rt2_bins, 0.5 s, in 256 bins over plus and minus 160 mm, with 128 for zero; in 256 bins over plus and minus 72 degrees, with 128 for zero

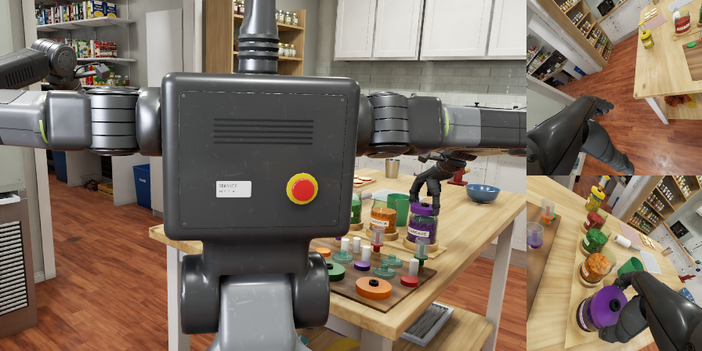R 435 -562 132, 0 -1 -100, 99 15 -1, 73, tips 14 3 124, 24 91 125, 6 91 125, -9 40 58, -21 40 53. L 408 363 321, 0 0 -100, -97 25 0, 96, tips 15 12 123, 21 -106 124, 4 -106 125, -13 -107 122, -28 -104 102. Base. Camera -704 87 480, 97 -14 -21, -14 -99 3

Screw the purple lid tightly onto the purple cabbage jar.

0 130 128 128 130 127 38 101 129 128 128 128 128 128 128 128 128 127 129 126 127 129 127 128 128 128 128 128 128 0 128 128 128 128 128 128 128 128 128 128 128 128 128 128 128 128 128 128
